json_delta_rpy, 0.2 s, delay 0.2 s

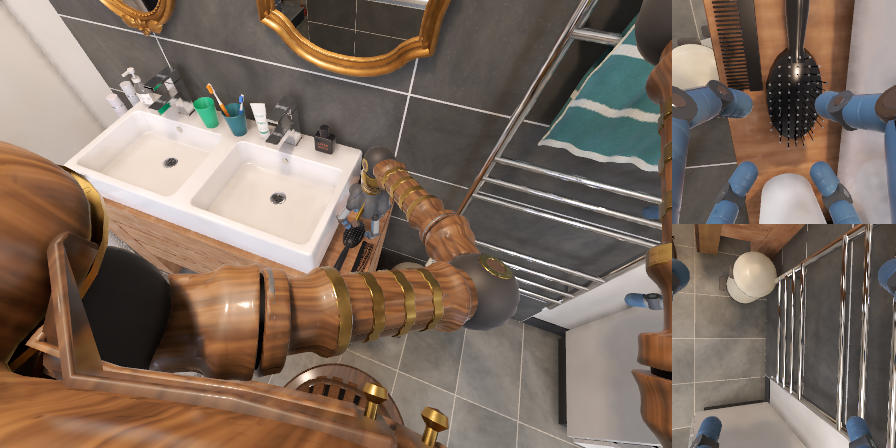R 521 -451 442, 35 40 -85, 78 -63 2, 195, tips 0 -110 179, 109 0 179, 0 109 179, -109 0 179. L 640 145 95, 0 9 -100, -67 74 6, 80, tips 0 49 179, 50 0 179, 0 -50 179, -50 0 179. Camera 103 23 927, 50 20 -84, 37 -93 0

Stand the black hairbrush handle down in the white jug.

{"right": {"position": {"x": -0.5, "y": -0.1, "z": 0.1}}, "left": {"position": {"x": -0.3, "y": -0.4, "z": 0.1}, "rotation": {"roll": 0.1, "pitch": 0.2, "yaw": -0.1}}}
